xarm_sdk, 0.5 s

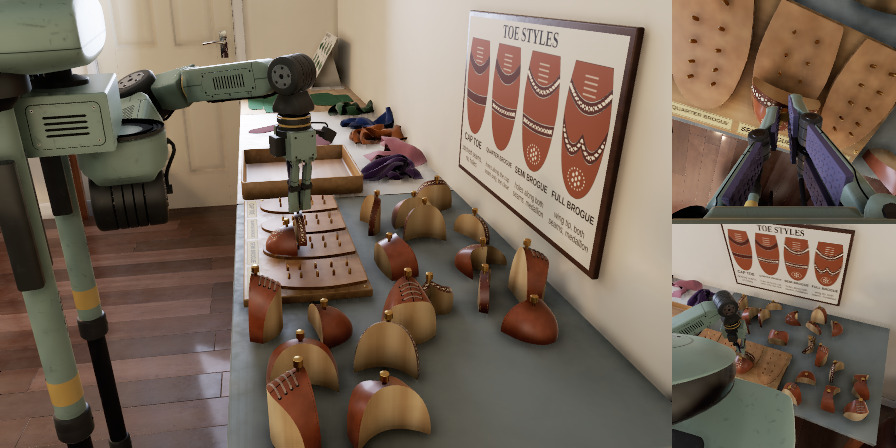R 522 124 920, 0 0 -100, 22 -98 0, 9. Base. Camera 309 -907 1312, 25 89 -39, 96 -28 -1
arm.set_servo_cartesian([521.5, 123.8, 920.3, -179.9, 0.1, 12.4])
arm.set_gripper_position(60)
base.move(0.0, 0.0, 0.0)

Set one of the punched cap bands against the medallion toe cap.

arm.set_servo_cartesian([519.8, 124.7, 915.7, -179.9, 0.0, 12.5])
arm.set_gripper_position(1)
